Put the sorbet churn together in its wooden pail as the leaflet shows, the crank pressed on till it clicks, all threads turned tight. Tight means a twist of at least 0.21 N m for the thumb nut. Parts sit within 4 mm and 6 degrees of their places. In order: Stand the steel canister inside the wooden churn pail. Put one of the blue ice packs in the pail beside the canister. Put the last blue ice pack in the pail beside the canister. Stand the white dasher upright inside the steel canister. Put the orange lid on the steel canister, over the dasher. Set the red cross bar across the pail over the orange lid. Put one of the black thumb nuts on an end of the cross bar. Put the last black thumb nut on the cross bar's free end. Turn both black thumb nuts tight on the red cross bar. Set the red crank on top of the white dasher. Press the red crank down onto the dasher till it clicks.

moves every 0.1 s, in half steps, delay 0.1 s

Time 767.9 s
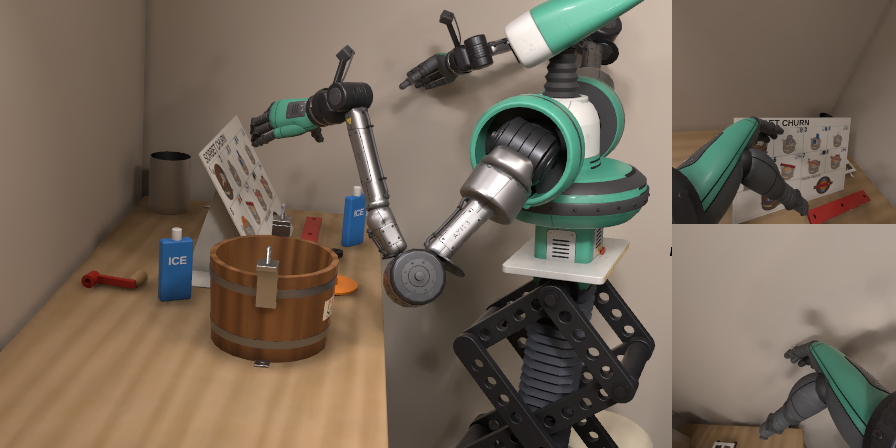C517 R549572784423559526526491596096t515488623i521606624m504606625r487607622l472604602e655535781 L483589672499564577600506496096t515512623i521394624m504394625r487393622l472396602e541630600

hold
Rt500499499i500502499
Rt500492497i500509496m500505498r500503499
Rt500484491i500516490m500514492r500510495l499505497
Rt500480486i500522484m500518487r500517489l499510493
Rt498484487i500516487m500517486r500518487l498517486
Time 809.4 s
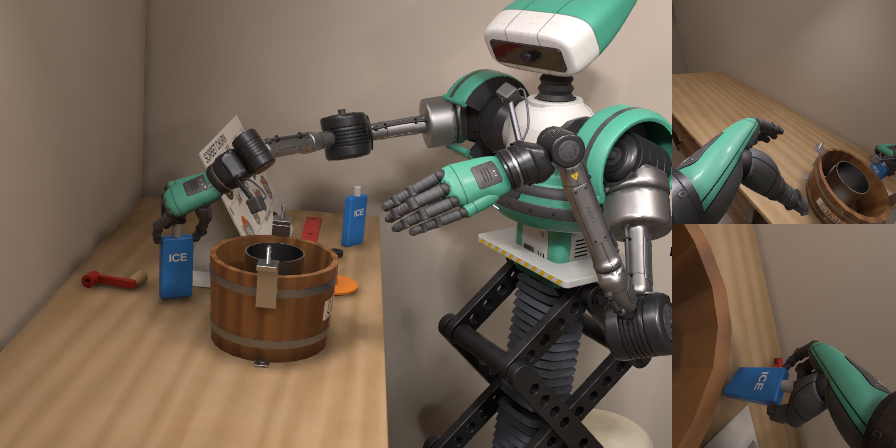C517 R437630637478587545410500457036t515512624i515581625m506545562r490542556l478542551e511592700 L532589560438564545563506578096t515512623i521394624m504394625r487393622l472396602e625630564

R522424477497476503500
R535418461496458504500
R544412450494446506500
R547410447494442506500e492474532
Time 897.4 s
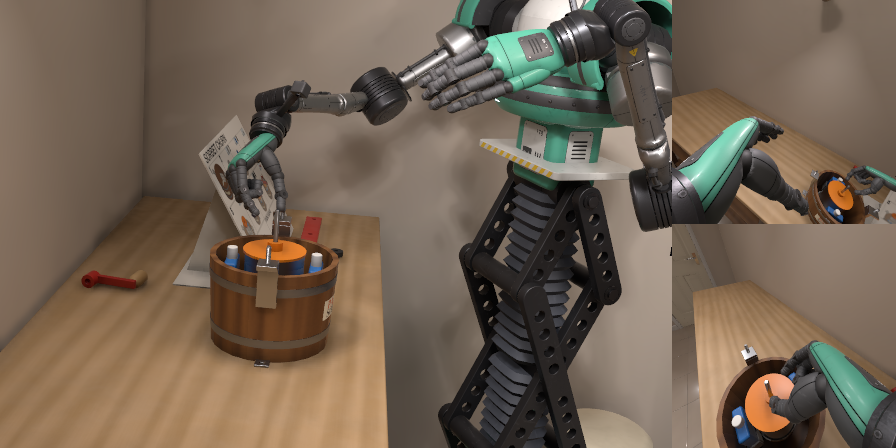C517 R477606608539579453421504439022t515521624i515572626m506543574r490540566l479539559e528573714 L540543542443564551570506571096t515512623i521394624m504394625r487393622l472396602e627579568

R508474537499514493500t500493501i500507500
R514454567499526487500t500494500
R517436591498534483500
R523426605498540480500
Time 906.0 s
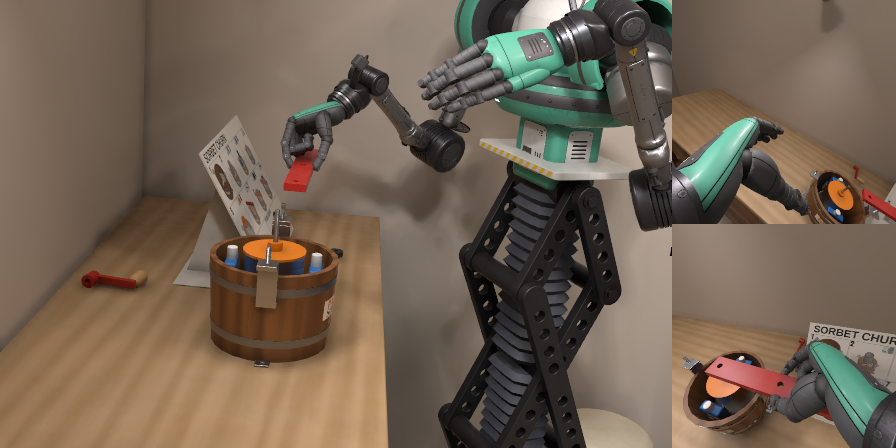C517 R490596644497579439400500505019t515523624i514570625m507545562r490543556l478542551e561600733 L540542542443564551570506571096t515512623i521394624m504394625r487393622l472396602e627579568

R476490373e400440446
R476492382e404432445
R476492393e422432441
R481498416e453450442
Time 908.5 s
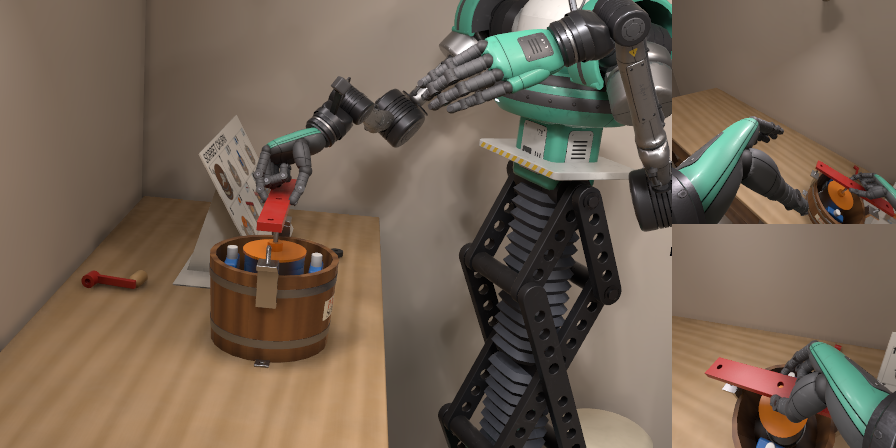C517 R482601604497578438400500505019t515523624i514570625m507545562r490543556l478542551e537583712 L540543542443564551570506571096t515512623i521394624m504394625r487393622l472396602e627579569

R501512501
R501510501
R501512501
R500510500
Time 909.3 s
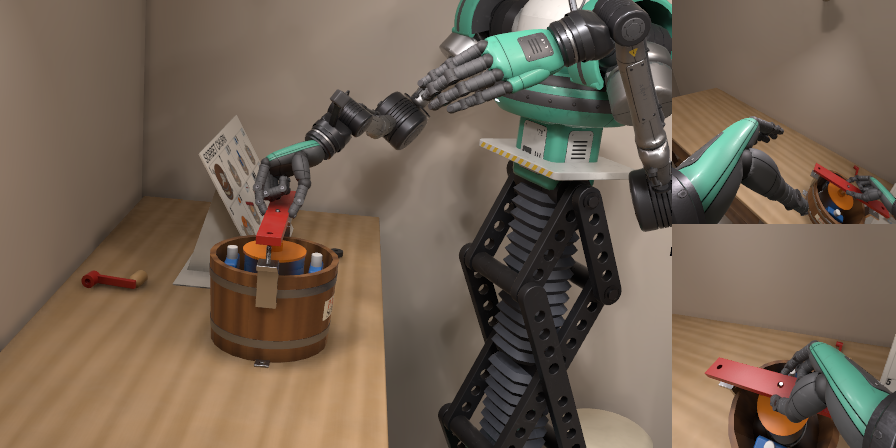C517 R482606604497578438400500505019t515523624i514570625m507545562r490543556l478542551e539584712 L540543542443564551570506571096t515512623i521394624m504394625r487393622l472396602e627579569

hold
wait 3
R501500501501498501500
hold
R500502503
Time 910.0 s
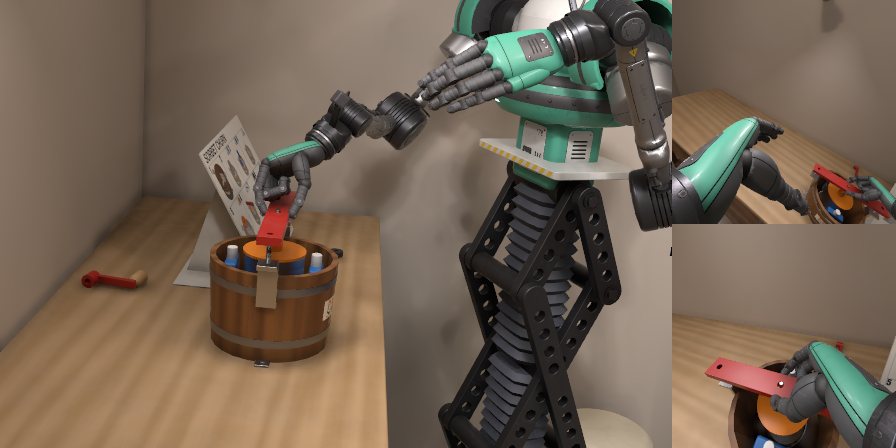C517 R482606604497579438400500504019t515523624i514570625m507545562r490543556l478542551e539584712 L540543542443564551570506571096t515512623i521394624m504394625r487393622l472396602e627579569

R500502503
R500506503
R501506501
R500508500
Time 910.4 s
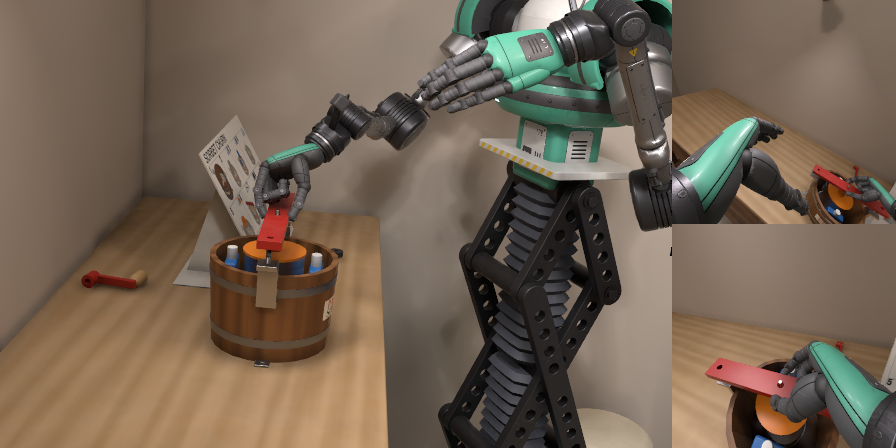C517 R482608604497579439400500504019t515523624i514570625m507545562r490543556l478542551e539585712 L540543542443564551570506571096t515512623i521394624m504394625r487393622l472396602e627579569

R500508500499500501500
R501508501
R501508501
R501508501
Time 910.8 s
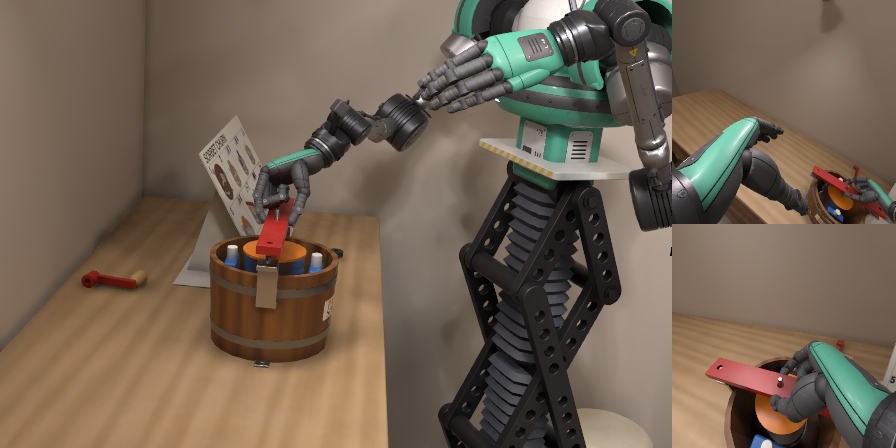C517 R482610604497578438400499504019t515523624i514570625m507545562r490543556l478542551e540585712 L540543542443564551570506571096t515512623i521394624m504394625r487393622l472396602e627579569

R501510501
R501510501
R501508501
R501508499
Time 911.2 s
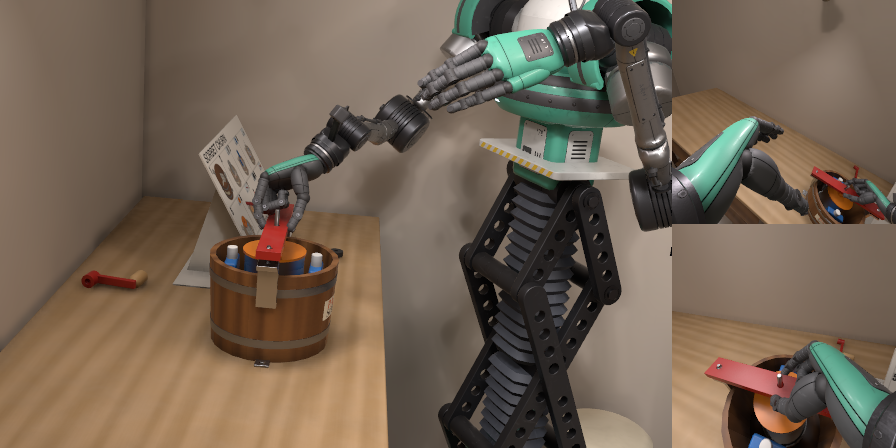C517 R482613604497579438400499504019t515523624i515570625m507545562r490543556l478542551e540586712 L540543542443564551570506571096t515512623i521394624m504394625r487393622l472396602e627579569

R500508500
R501508501
R501508501e497498503
R501508501e496498501
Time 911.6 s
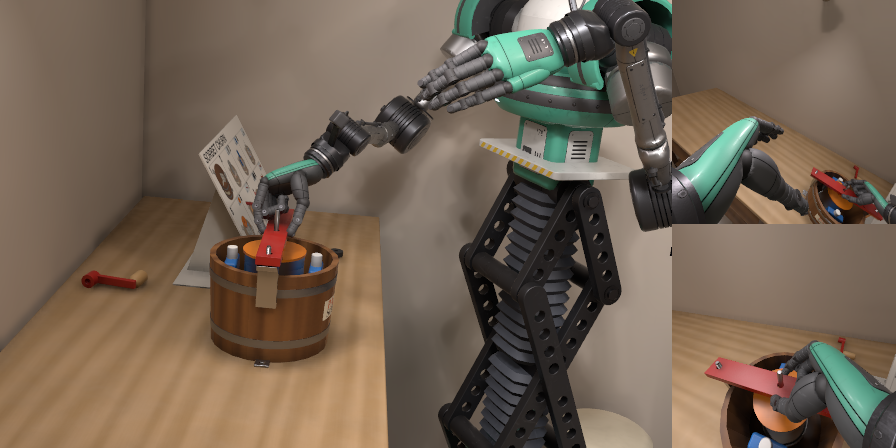C517 R482615604497578438400499504019t515523624i514570625m507545562r490543556l478542551e541586712 L540543542443564551570506571096t515512623i521394624m504394625r487393622l472396602e627579569

R500508503
R500498500
R500496500
hold
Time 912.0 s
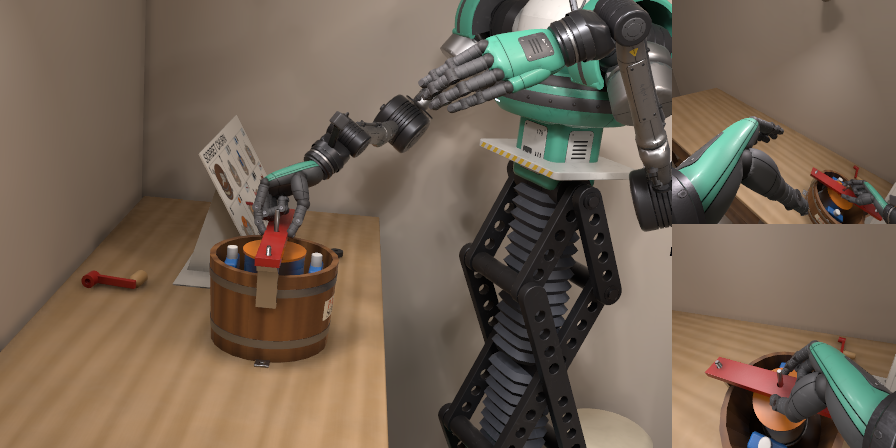C517 R482615604497578438400499504019t515523624i515570625m507545562r490543556l478542551e540586713 L540542542443564551570506571096t515512623i521394624m504394625r487393622l472396602e627579569

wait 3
R501498501t503530489i505470489
R501500501t501514497i502486497
Rt500499500i501500500
Rt500499500i500501500
Rt500499500i500501500
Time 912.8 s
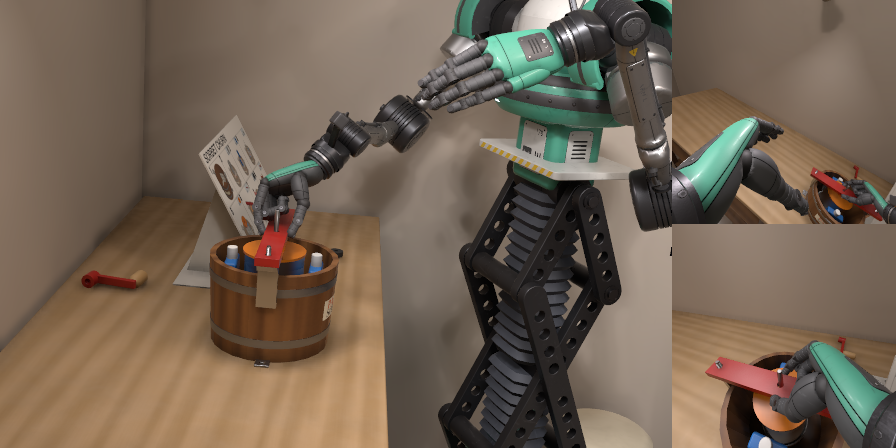C517 R482615604497578438400499504021t515522624i515571626m507545562r490543556l478542551e540586713 L540542542443564551570506571096t515512623i521394624m504394625r487393622l472396602e627579568

R499498501t500498500i500501500
R500488506t500497500i500503500
R500476514t500491500i500509500m500499505r500498504l500498504
R502460523t500493500i501507500m500498507l500499503
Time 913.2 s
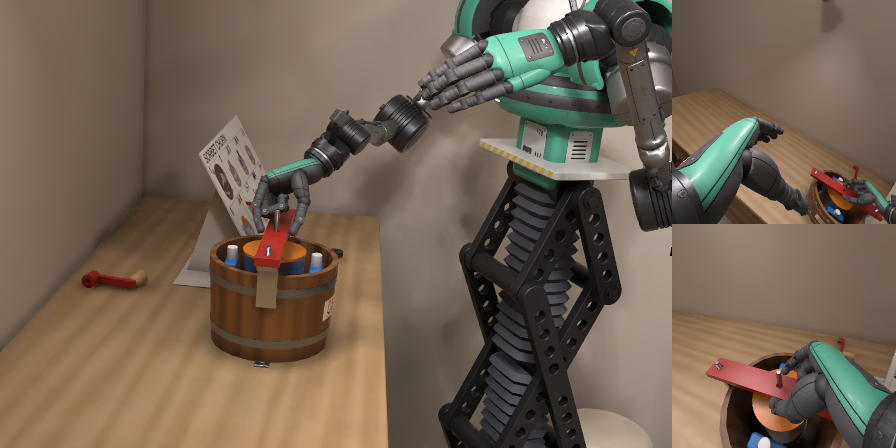C517 R482613605497578438400499504026t515519624i514574626m507545562r490543556l478542551e540586713 L540543542443564551570506571096t515512623i521394624m504394625r487393622l472396602e627579568

R501452527m500499508r500498507l501498506
R501452524i500501500m500500506r500500504
R499462520m500500505r500500502l500500503
R501478510r500500502l500500502
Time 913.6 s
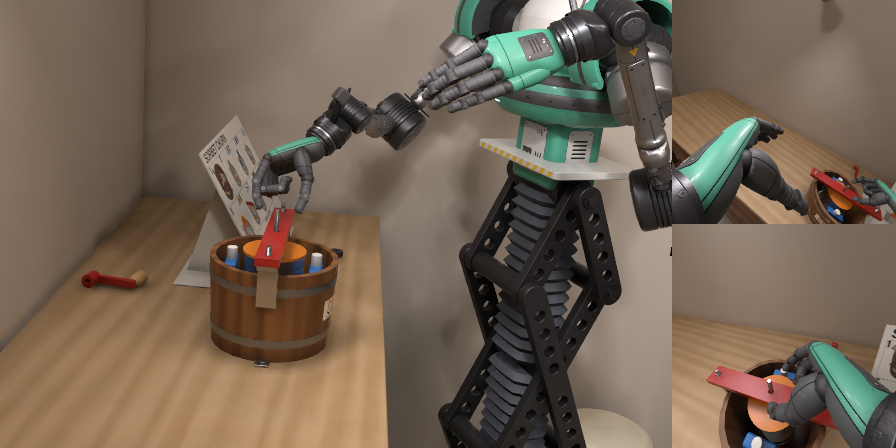C517 R482604610497578438400499504034t515513624i515580626m507544572r490541563l479539557e539586717 L540542542443564551570506571096t515512623i521394624m504394625r487393622l472396602e627579568

R501492504r500500502
Rr500500502
Rr500500502l501500501
hold
R500500500i500501500m500500501
Rt500495501i502508501m499501512
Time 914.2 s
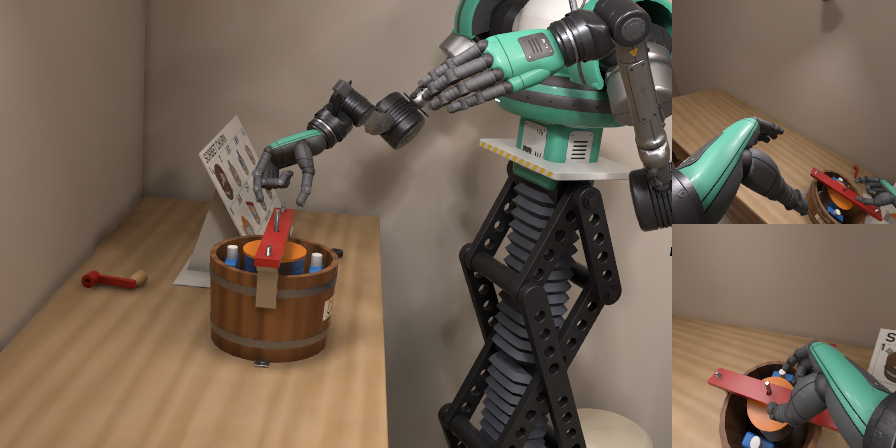C517 R482603611497578438400499504034t515513624i515580626m507543574r490541566l479539559e538586718 L540543542443564551570506571096t515512623i521394624m504394625r487393622l472396602e627579568

Rt500486501i505516501m498513534
Rt500479499i507521499m499544547
Rt500481497i507517497m501558536r500499500
Rt500488498i504509498m502542515
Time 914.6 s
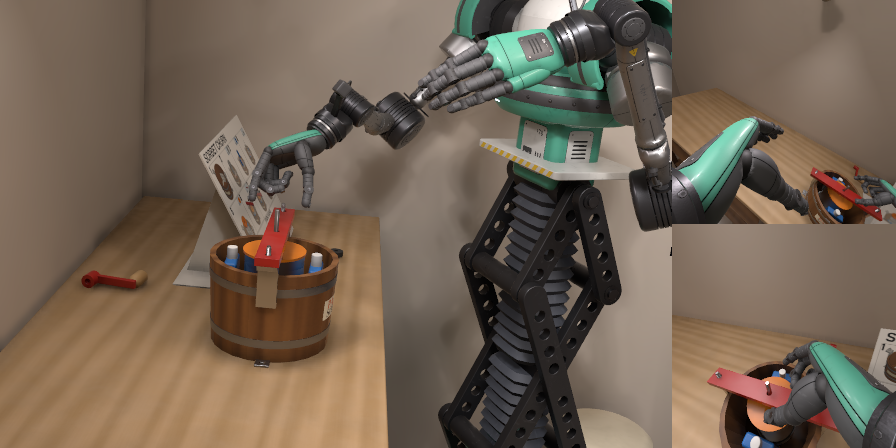C517 R482603611497578438400499504063t515499625i519597627m505557610r490541566l479539559e538586718 L540542542443564551570506571096t515512623i521394624m504394625r487393622l472396602e627579568

Rm501525501
hold
Rm500506500
R504500516503506500500t500505501i500492501m500491500
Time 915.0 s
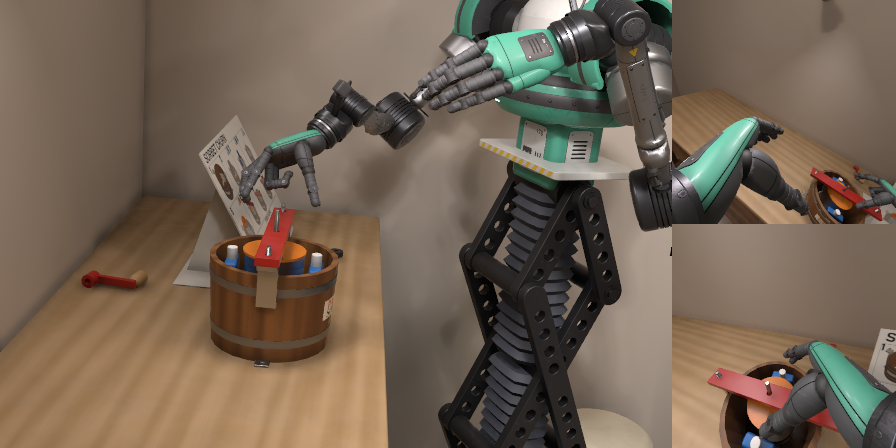C517 R482603611497578438400499504096t515488623i523606624m506605625r490540566l479539559e538586718 L540542542443564551570506571096t515512623i521394624m504394625r487393622l472396602e627579568

R510504543506514500500t500511501i500487501m500488500e506510527
R516508578508526500500t500515501i500486500m500488500e514518547
R524510607508534500500t500506501i501500500m500499500e524524560
R529512624511540500500t500511501i500496501m500494500r500500499l500500499e532524566
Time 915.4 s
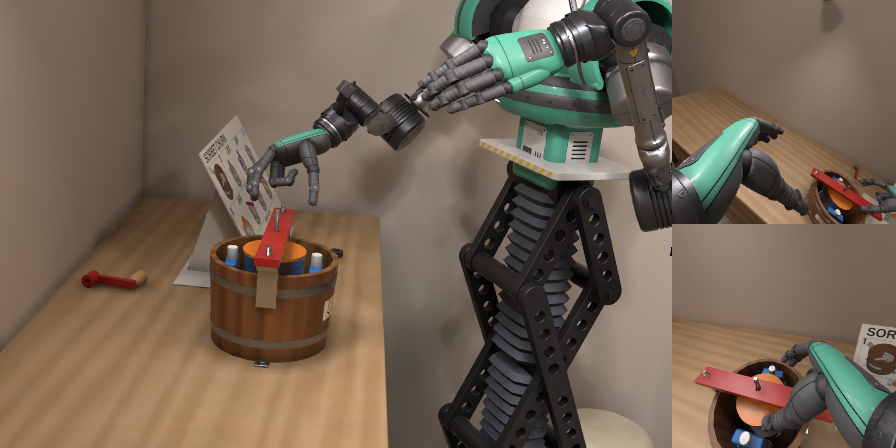C517 R484603619491580441401499513080t515498624i523593625m506595625r490540566l479539559e540587723 L540543542443564552570506571096t515512623i521394624m504394625r487393622l472396602e627579568

R532518627514540498500t500503500i500496500m500498500r500500501l500500501e534520565
R531526622516538496500i500497500m500495500l500500501e532516560
R531538620517534492500i500502499m500499500r500500501e532514560
R532548615519532488500t500513499i500496500m500492499r500501498l500500498e532510557
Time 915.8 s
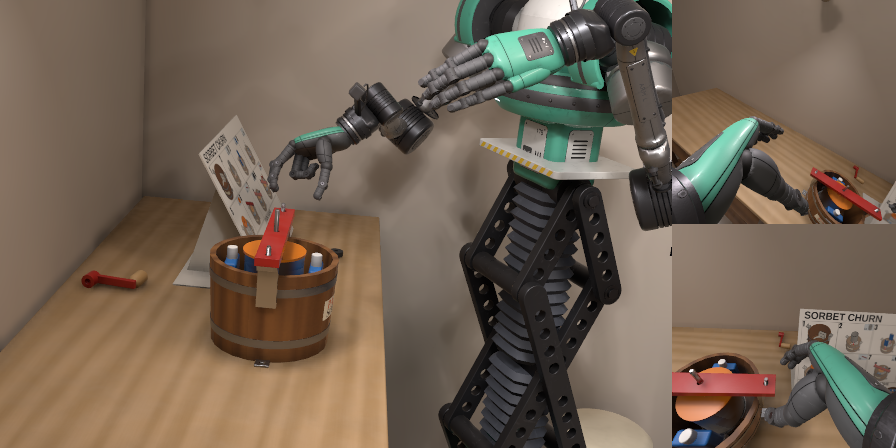C517 R490608647476586454409497542071t515504625i524590626m506590625r490540567l479539560e548592739 L540542542443564551570506571096t515512623i521394624m504394625r487393622l472396602e627579569

R534558611519528485500t500501500i500498500m500499500r500500499l500500499e532506557
R535564610519526482500e534502556
R535568610520524481500r500500501l500500501e534500556
R534566608520524481500e534496553
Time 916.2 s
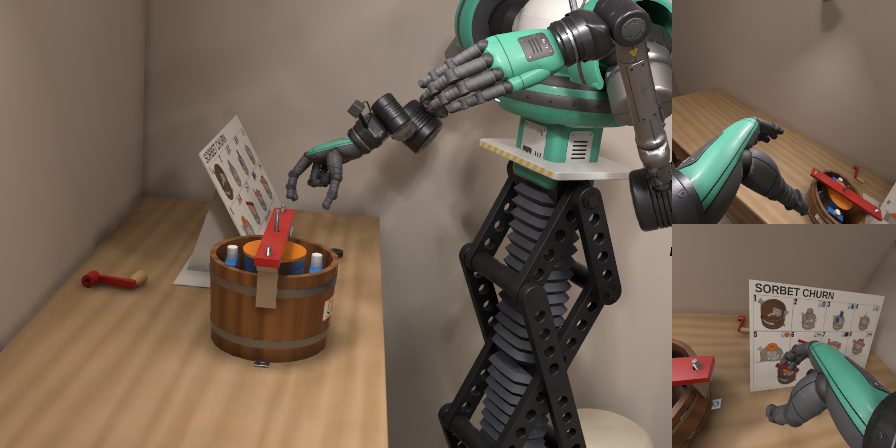C517 R497620670479593470418500558067t515507625i524588626m506588625r490540565l479539559e555593751 L540543542443564551570506571096t515512623i521394624m504394625r487393622l472396602e627579568

R534568608520522481500e534494553
R534568608520522481500e534490550
R535570607520524481500e531488548
R533564601519524482500
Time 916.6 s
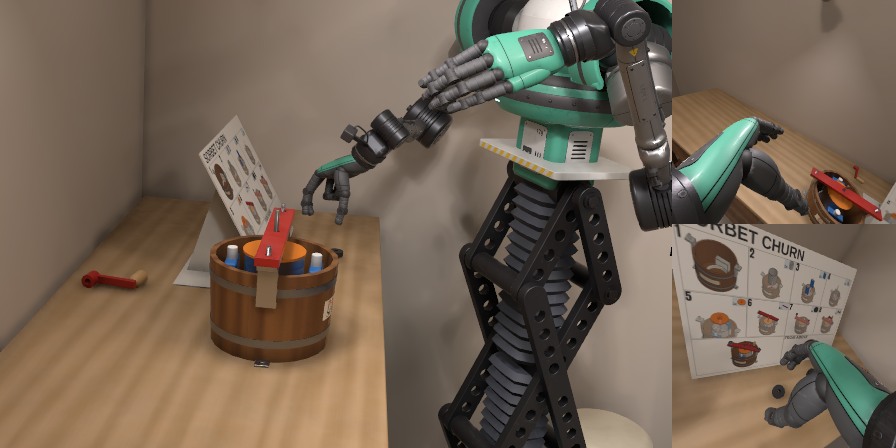C517 R505634692488598486429502570068t515505625i524588626m506589625r490540566l478539560e562591762 L540542542443564551570506571096t515512623i521394624m504394625r487393622l472396602e627579568

R530560596517520483500
R525550581516516485500
R520540561513514488500
R512524539507510493500
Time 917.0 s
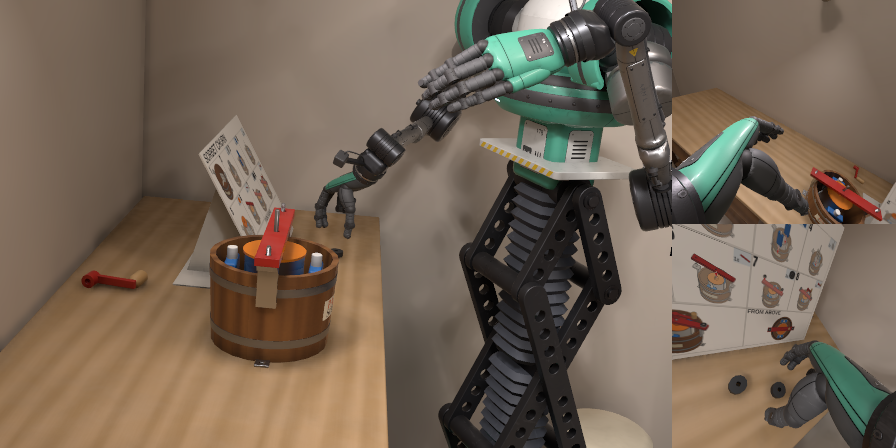C517 R511646711498600498439501579068t515505625i524588626m506589625r490540566l478539560e567589768 L540542542443564551570506571096t515512623i521394624m504394625r487393622l472396602e627579569

R505512517
R501502504
hold
hold
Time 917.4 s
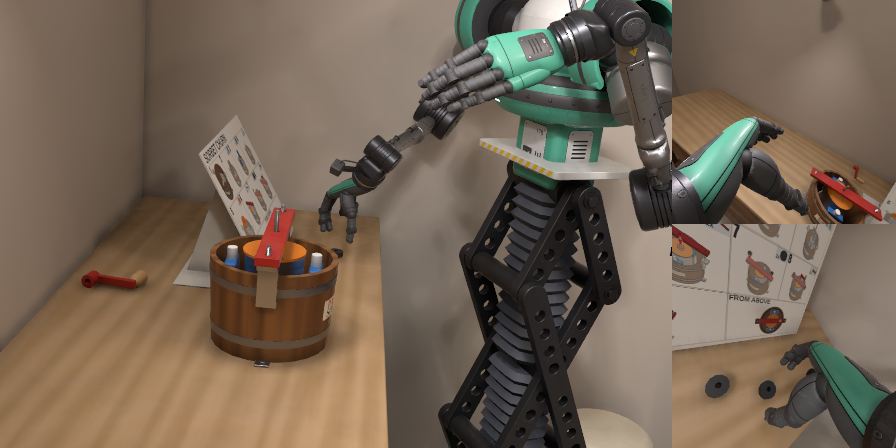C517 R512648715500600500442500581068t515505625i524588626m506589625r490540566l478539560e568589769 L540542542443564551570506571096t515512623i521394624m504394625r487393622l472396602e627579569

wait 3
R501514499t500505500i500496500m500495500
R503528497501498499500
R503538497i500496500m500495500
R500538500t500504500i500496500m500495500
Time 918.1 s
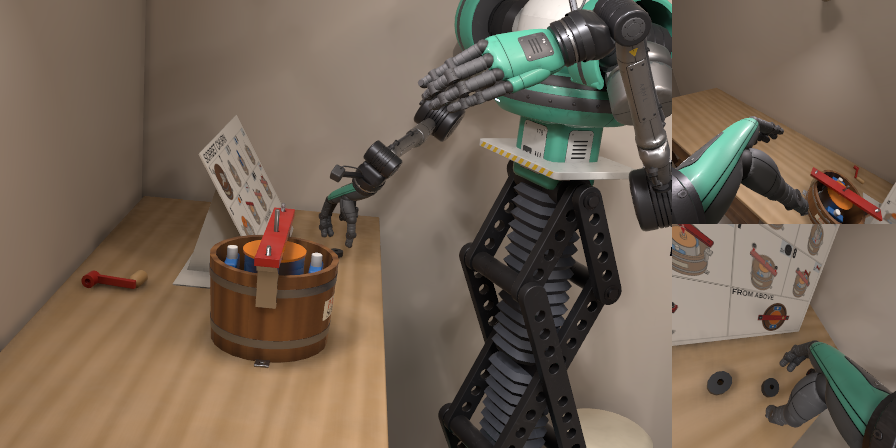C517 R513653714500600500441500581060t515510625i523585626m506584625r490540566l478539560e568590767 L540542542443564551570506571096t515512623i521394624m504394625r487393622l472396602e627579569

R500534500t500504500i500496500m500495500
R500526500i500495500m500495500
R500514500t500504500i500495500m500495500
Rt500504500i500495500m500495500
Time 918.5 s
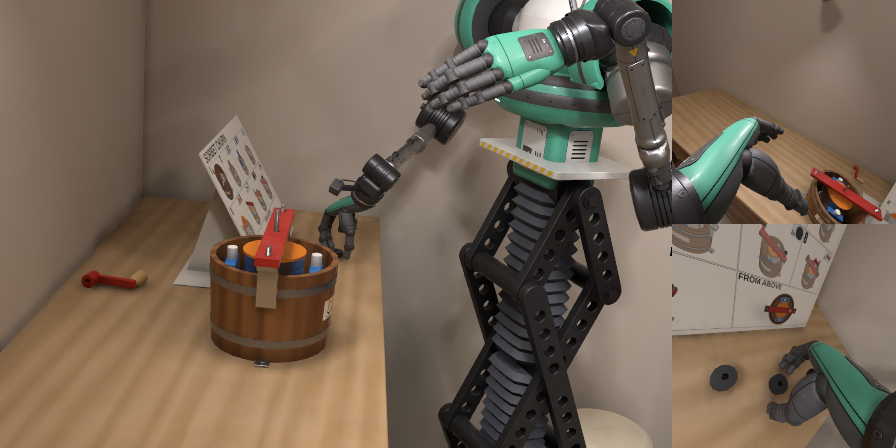C517 R513658714501600500441500581051t515513625i523580626m506579625r490540566l478539560e569591766 L540542542443564551570506571096t515512623i521394624m504394625r487393622l472396602e627579569

R500500500t500504500i500495500m500495500
Rt499504500i500495500m500495500
Rt499504500i500494500m500495500
Rt500504500i500494500m500495500
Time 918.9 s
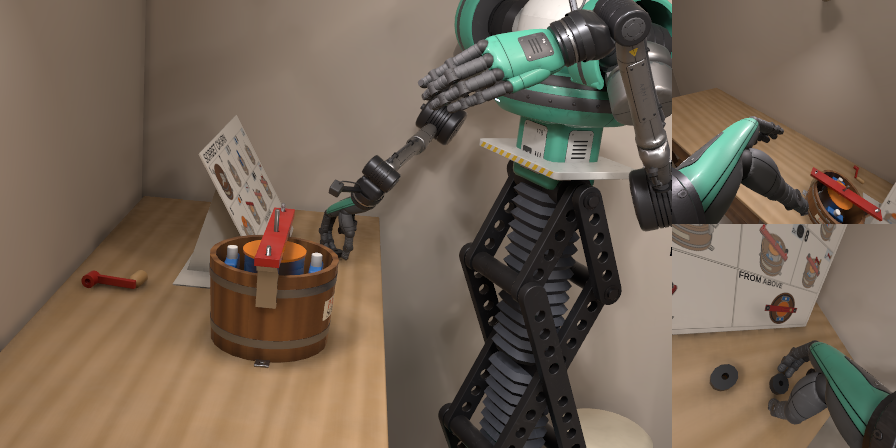C517 R513658714500600500441500581038t515519625i523572626m506571625r490540566l478539560e569591766 L540542542443564551570506571096t515512623i521394624m504394625r487393622l472396602e627579569

Rt500505500i500494500m500495500
Rt500505500i500494500m500495500
Rt500505500i500494500m500495500
Rt500505500i500494500m500495500
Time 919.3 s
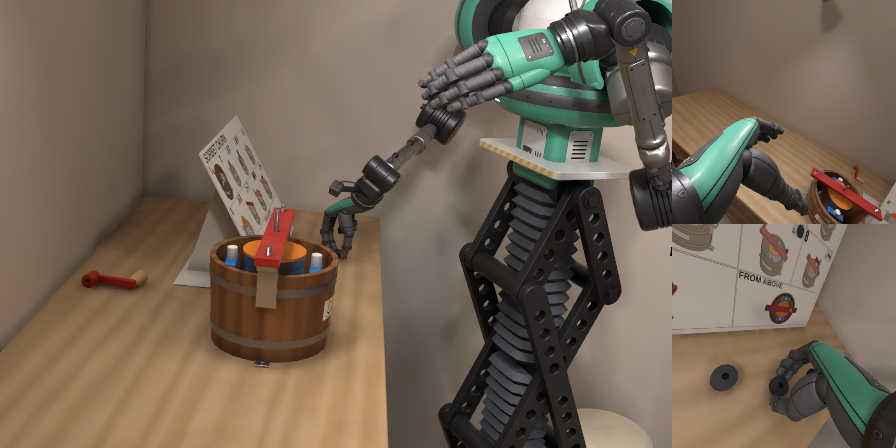C517 R513658714500600500441500581027t515524625i524565626m506565626r490540566l478539560e569591766 L540542542443564551570506571096t515512623i521394624m504394625r487393622l472396602e627579569

Rt500501500i500499500m500495500
Rt501506499i500497499m500498499
Rt501513497i499495498m500497498r500500497l501500498
R500500500500502500500t501518496i499492498m500495497
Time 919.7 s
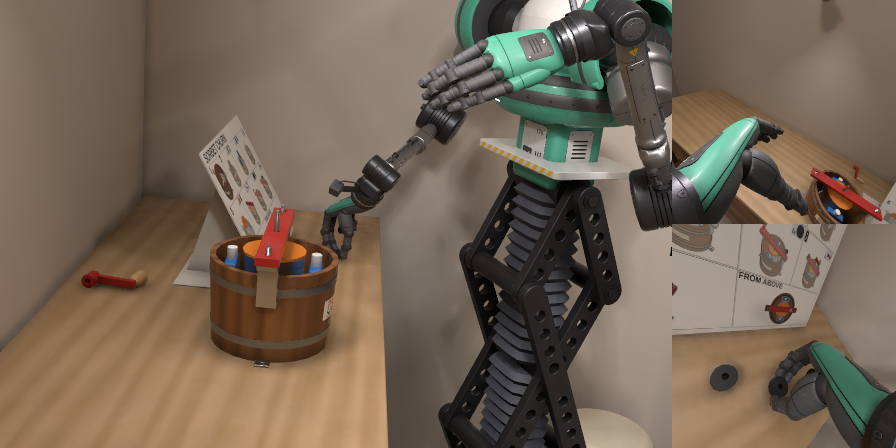C517 R513658714500600500441500581025t515524625i524564626m506564626r490540566l478539560e569591766 L540542542443564551570506571096t515512623i521394624m504394625r487393622l472396602e627579569

R500500500t501516496r500500497l501500497
Rt502516496i499491497m500493497r500500497
Rr500500497l501500497
R500494500r500500497e494494506
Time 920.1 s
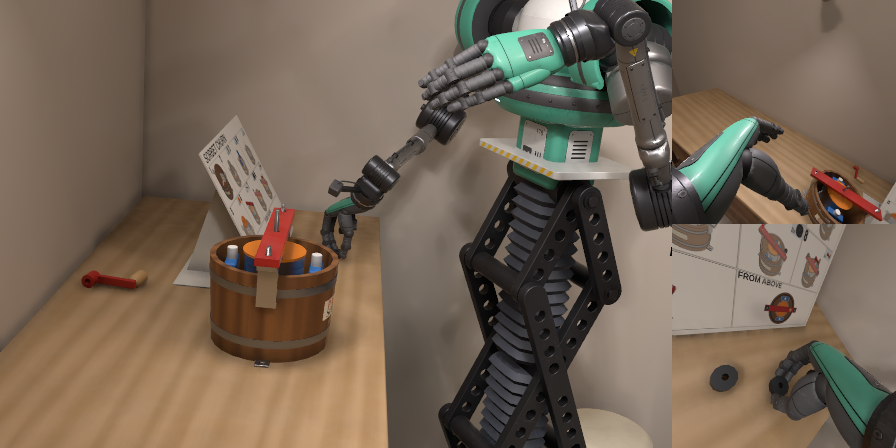C517 R513658714500600500442500581023t515526625i524564626m506564625r490540562l479539556e569591766 L540542542443564551570506571096t515512623i521394624m504394625r487393622l472396602e627579569

R500482500
R499464499500498500500r500500497l500500498
R497450491500496500500
R490440469500490500500
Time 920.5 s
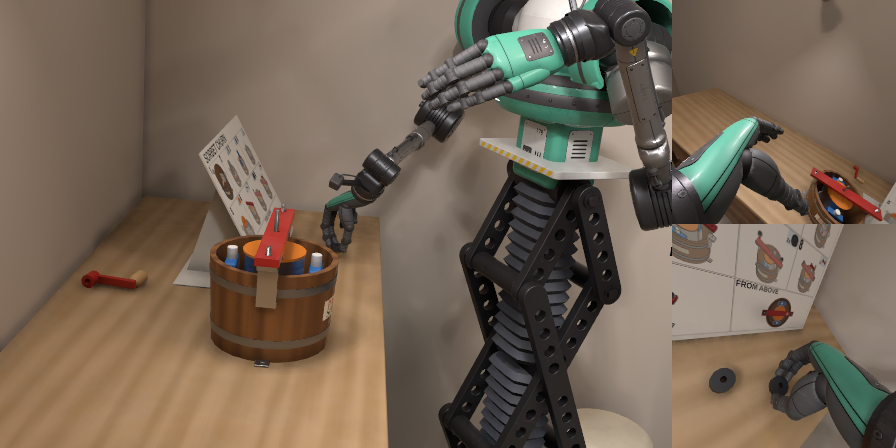C517 R512652714500600500441500580023t515525625i524564625m506564625r491540558l479539553e568590767 L540542542443564551570506571096t515512623i521394624m504394625r487393622l472396602e627579569

R478436439500480500500r499501498l500501499
R467432413500470500500
R463430400500466500500e445508445
R462430396499466501500r500502499l500501499e442506439
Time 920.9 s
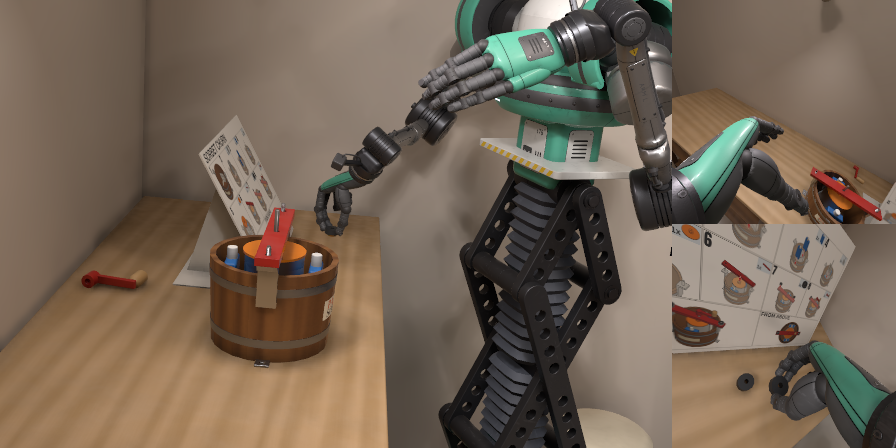C517 R507639698500600500427500568023t515525625i524564625m506564625r490541557l479540552e559591759 L540542542443564551570506571096t515512623i521394624m504394625r487393622l472396602e627579569

R462430396499464501500e442502433
R463430397500464500500e445498431
R463430397500464500500e445490428
R463430397497466500500e447484426
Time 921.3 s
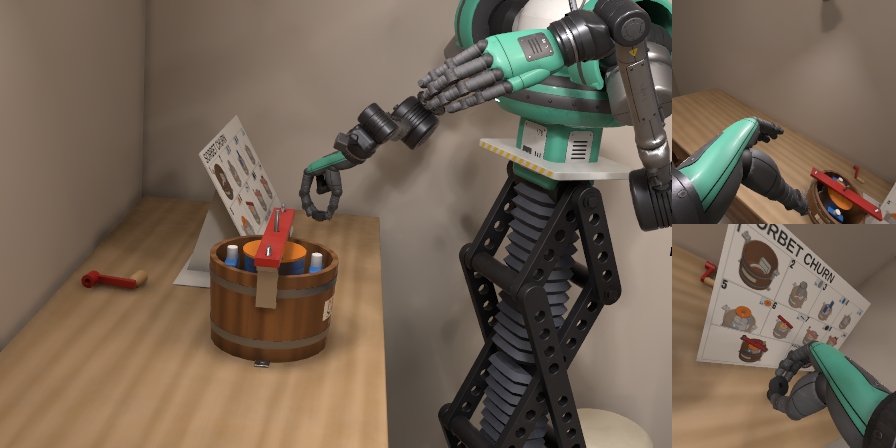C517 R500626680500600500414500551023t515525625i524564625m506564625r490542556l478541551e551592749 L540542542443564551570506571096t515512623i521394624m504394625r487393622l472396602e627579568

R462430396497466500500e447478426
R462428396499464501500
R462428396499464501500
R462430399499464501500
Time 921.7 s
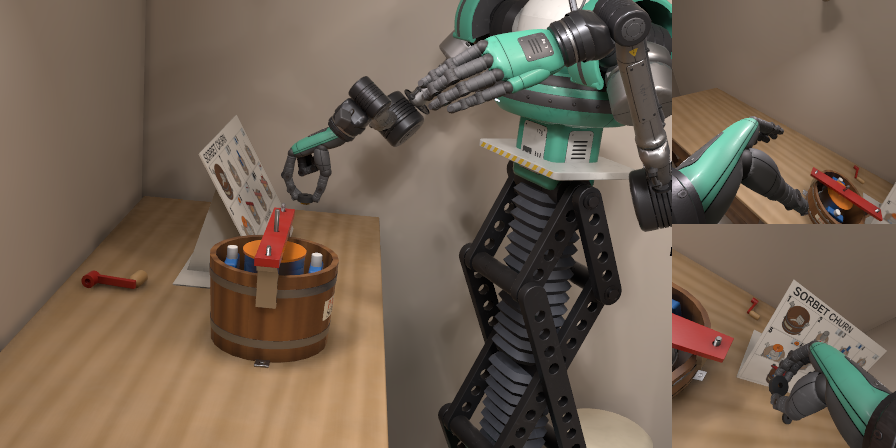C517 R492612658500600500404500528023t515525625i524564625m506564625r490542556l478541551e540587733 L540543542443564551570506571096t515512623i521394624m504394625r487393622l472396602e627579569

R464432401499466501500
R468440411499470501500
R474454429497476500500
R481480451497484500500
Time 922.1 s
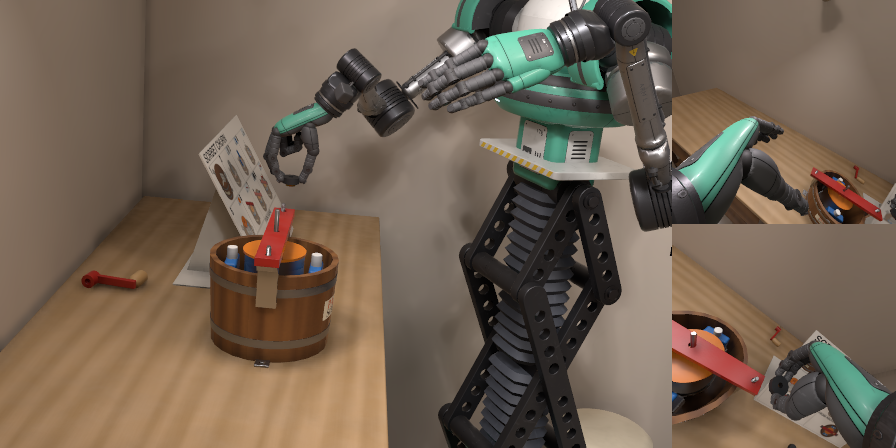C517 R485599639500600500400500506023t515525625i524564625m506564625r490542556l478541551e532579718 L540542542443564551570506571096t515512623i521394624m504394625r487393622l472396602e627579568

R489508474499490501500
R496528490
R499536499
R501530501t503516496i498491498r500501500
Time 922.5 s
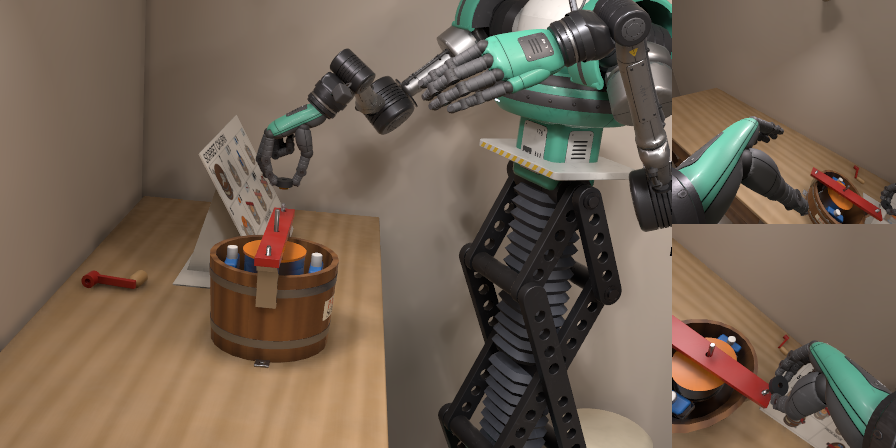C517 R483601634500600499400500499023t515525625i524564625m506564625r490542556l478541551e531577713 L540543542443564551570506571096t515512623i521394624m504394625r487393622l472396602e627579568

hold
hold
R500500500
hold
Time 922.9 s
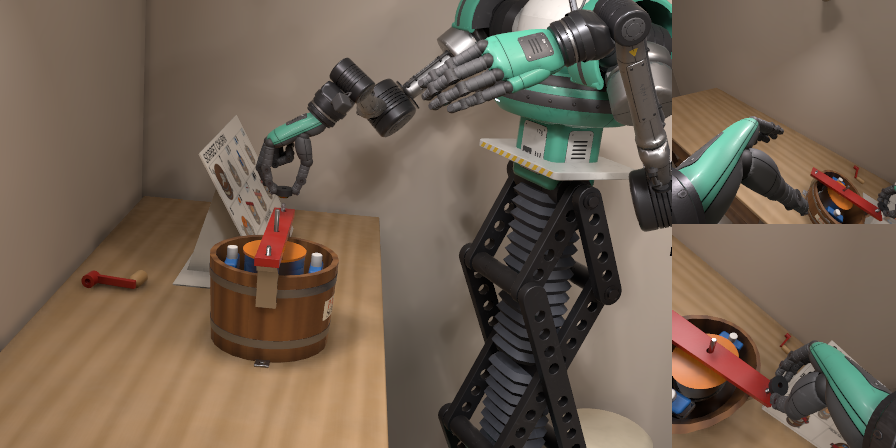C517 R483604634500600499400500500023t516525625i524564626m506563625r490543556l478541551e532579714 L540542542443564551570506571096t515512623i521394624m504394625r487393622l472396602e627579568

hold
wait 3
R499502501497500500500
R500506503
R501508501496500498500
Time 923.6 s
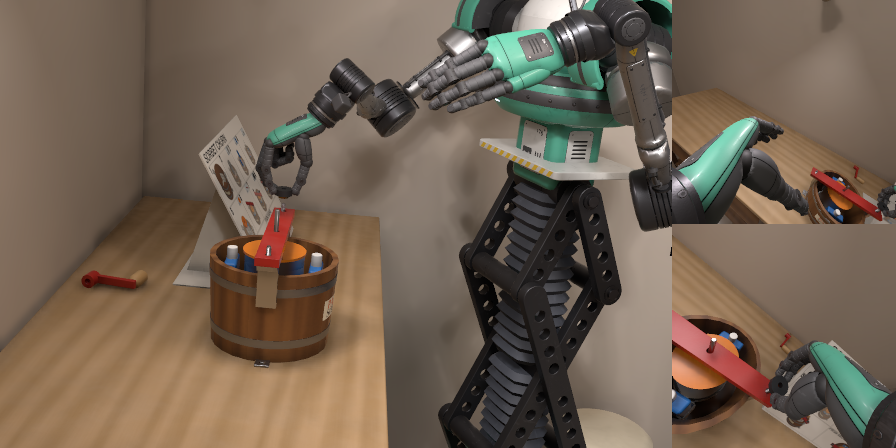C517 R483604634500600498400500500023t516525625i524564626m506563625r490543556l478541551e532579714 L540543542443564551570506571096t515512623i521394624m504394625r487393622l472396602e627579568

R501508501
R501506501497500500500
R501506501496500501500
R500508500
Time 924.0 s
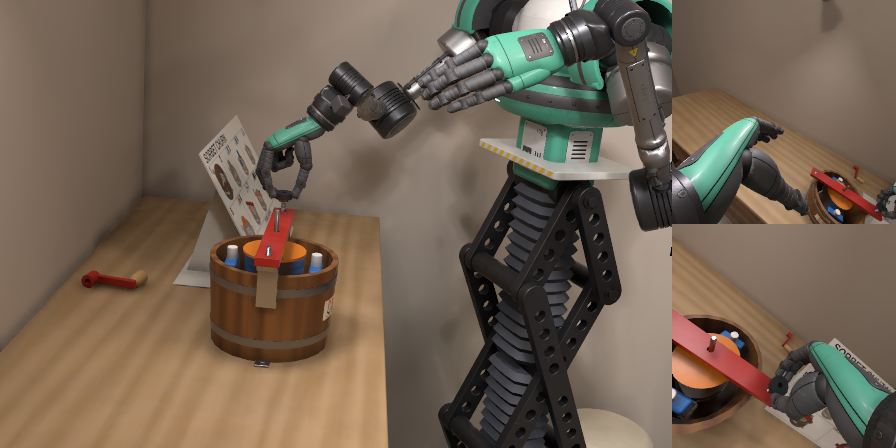C517 R483606634500600496400500500023t516525625i524564626m506563625r490543556l478541551e533580716 L540542542443564551570506571096t515512623i521394624m504394625r487393622l472396602e627579568

R499510501
R500512503e497498503
R501512501
R500510500
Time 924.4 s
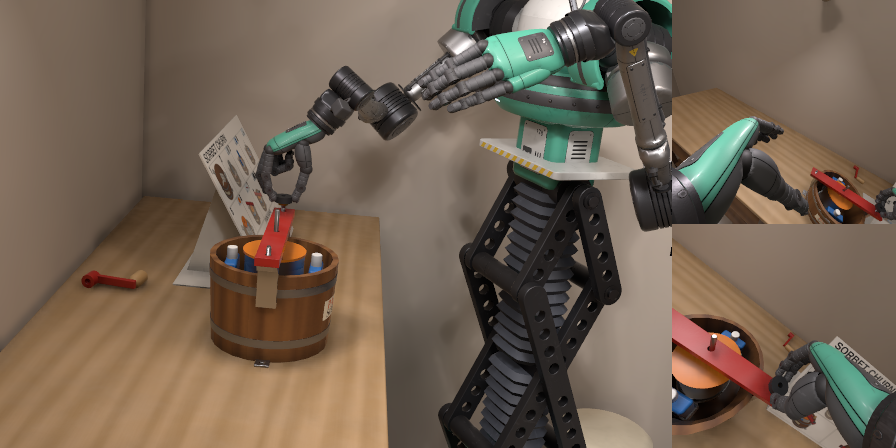C517 R483608634500600495400500500023t516525625i524564626m506563625r490543556l478541551e533581717 L540542542443564551570506571096t515512623i521394624m504394625r487393622l472396602e627579568

R500510500t500516496i499490497m500494499
R500510500
R500500500
hold
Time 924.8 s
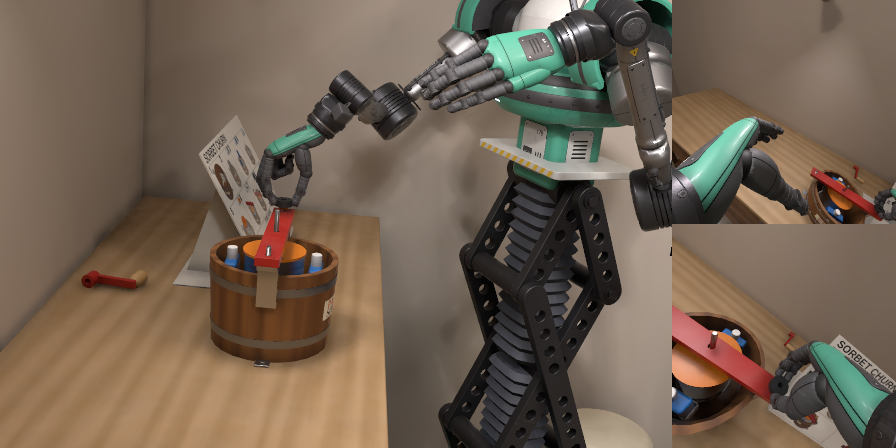C517 R483609634499600495400499500023t516525625i524564626m506563625r490543556l478541551e534581717 L540542542443564551570506571096t515512623i521394624m504394625r487393622l472396602e627579569

hold
R500500500
hold
hold
R500500500500542500500
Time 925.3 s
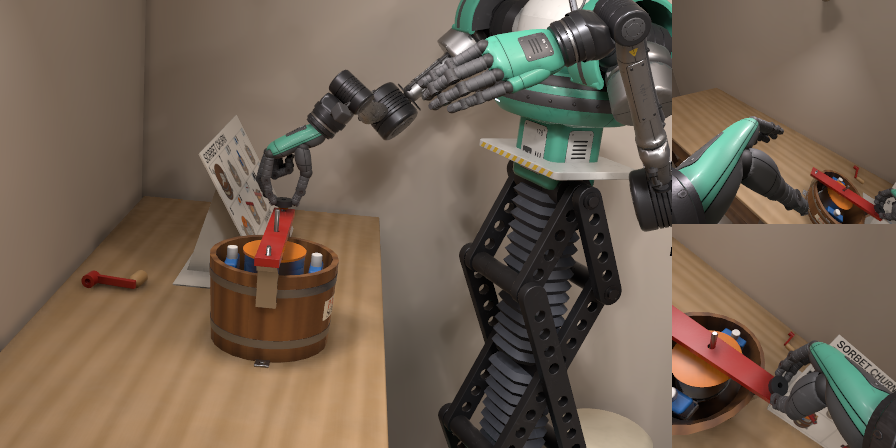C517 R483609634500600495400500500023t515525625i524564626m506563626r490543556l478541551e534581717 L540542542443564551570506571096t515512623i521394624m504394625r487393622l472396602e627579569

R501500501500578500500
R501500501500566500500
hold
hold
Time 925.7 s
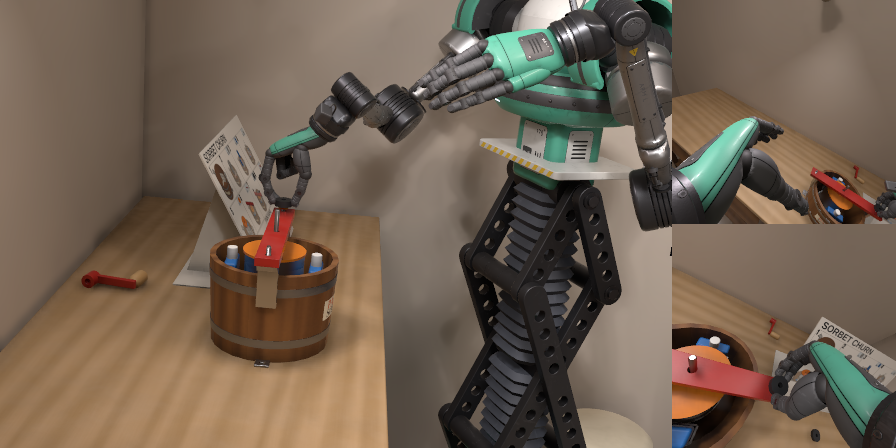C517 R483609634498600495406500535023t514526625i525564626m507563626r490543556l478541551e536580707 L540543542443564551570506571096t515512623i521394624m504394625r487393622l472396602e627579569

R500500503500500500500t504516496m499493497
hold
Rt501508499i499495499m500497499
Rt498500500i500499500m501501501
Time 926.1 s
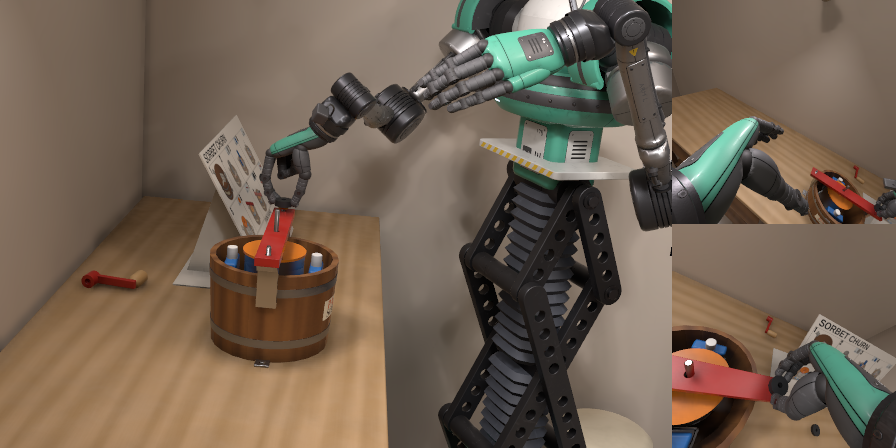C517 R483609634498600495407500537023t515525625i525564626m506563625r490543556l478541551e536580706 L540542542443564551570506571096t515512623i521394624m504394625r487393622l472396602e627579569

Rt499499500i500501500m501502501
Rt499499500i500502500m500502500
Rt499499500i500502500m500503500
Rt499498500i500503500m500503500
R500492500t500493499i499509499m500509499r500498503l500499501
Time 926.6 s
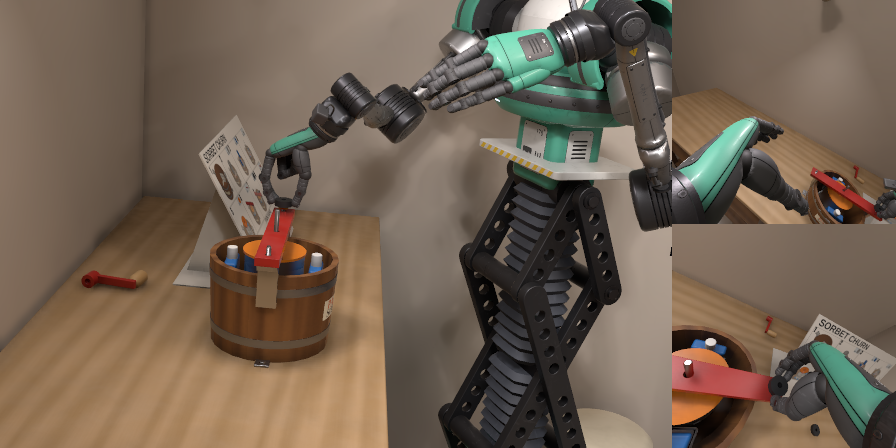C517 R483609635498600495407500537028t514523625i525566626m507566626r490543556l478541551e536580706 L540542542443564551570506571096t515512623i521394624m504394625r487393622l472396602e627579569

R500480500t501491499i499511499m500511499r500497504l500498505
R500462500t501495500r500498506
R500448500r500499505
R500444500i500501500r500500504l501500502
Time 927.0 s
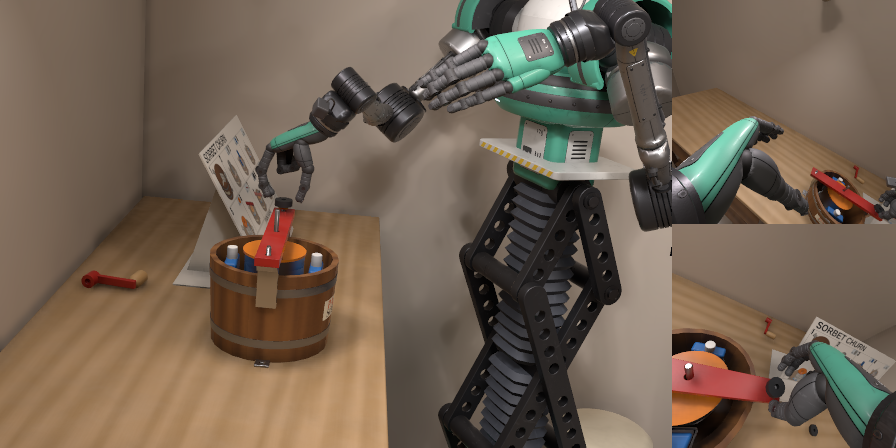C517 R483604635498600495407500537047t514515624i524577625m507577625r490540561l478539556e535578706 L540542542443564551570506571096t515512623i521394624m504394625r487393622l472396602e627579569

R500450500l501500502e485478493
R500466500r500500502
Rr500500502l500500502
Rl500500502
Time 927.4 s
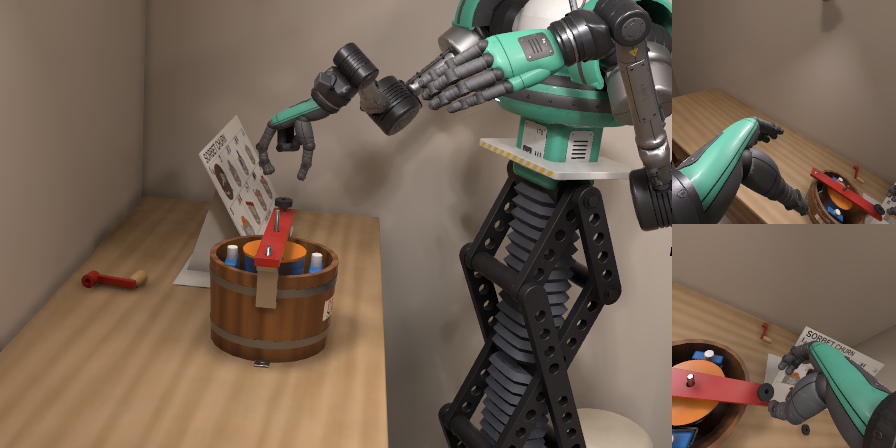C517 R483595634498600495407500537047t515516625i524578625m507578625r490540565l479539558e533575705 L540542542443564551570506571096t515512623i521394624m504394625r487393622l472396602e627579569

hold
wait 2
Lr500502500
Li501500500m501500500r500520501l501508504
Li502500500m502500500r501551487l503537506
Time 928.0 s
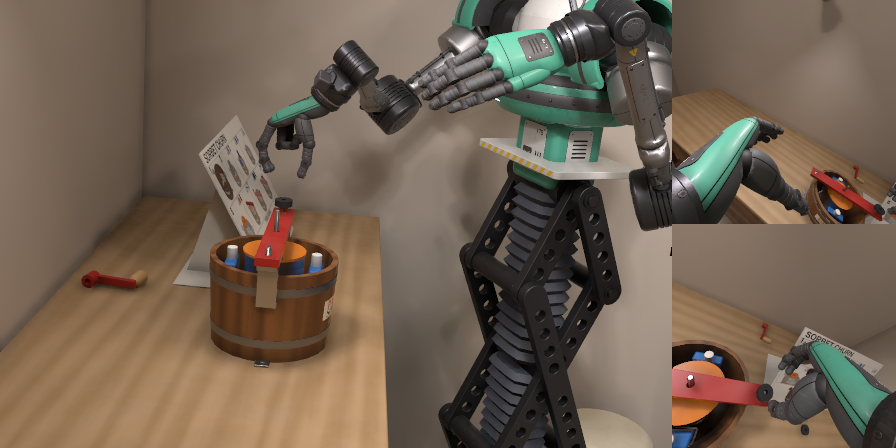C517 R483596634498600495407500537047t515516625i524578625m507578625r490540566l479539560e533575705 L540543542443564551570506571096t515512623i521394624m504394625r487395622l472396602e627579569

Li502500500r502562457l507561486
Lr502541448l506553460
Lr502514463l505526456
Lr501501487
